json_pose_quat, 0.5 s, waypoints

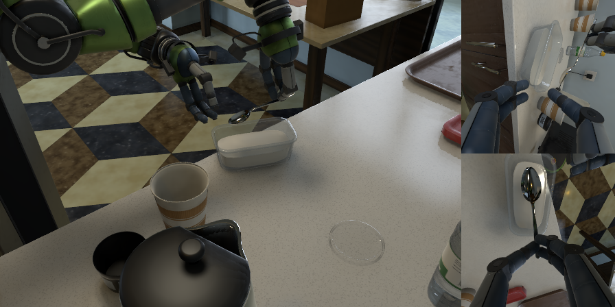R 533 55 138, 8 17 -98, -51 85 11, 0, tips 0 -6 145, 12 4 146, -12 4 146. L 394 66 84, 57 -63 -53, 35 -39 85, 29, tips 0 24 145, 12 -23 147, -12 -23 147. Camera 544 -625 534, -12 77 -63, 99 14 -2
{"right": {"position": [0.533, 0.055, 0.138], "rotation": [0.062, -0.262, 0.960, 0.073], "gripper": 0.000, "thumb": [0.000, -0.006, 0.145], "index": [0.012, 0.004, 0.146], "middle": [-0.012, 0.004, 0.146]}, "left": {"position": [0.394, 0.066, 0.084], "rotation": [0.455, 0.816, 0.312, 0.173], "gripper": 0.029, "thumb": [0.000, 0.024, 0.145], "index": [0.012, -0.023, 0.147], "middle": [-0.012, -0.023, 0.147]}}

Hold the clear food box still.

{"right": {"position": [0.533, 0.055, 0.137], "rotation": [0.061, -0.266, 0.959, 0.073], "thumb": [0.000, 0.005, 0.139], "index": [0.012, -0.006, 0.141], "middle": [-0.012, -0.005, 0.142]}, "left": {"position": [0.415, 0.043, 0.060], "rotation": [0.455, 0.817, 0.310, 0.171], "gripper": 0.019, "thumb": [0.000, 0.017, 0.144], "index": [0.012, -0.017, 0.145], "middle": [-0.012, -0.017, 0.145]}}
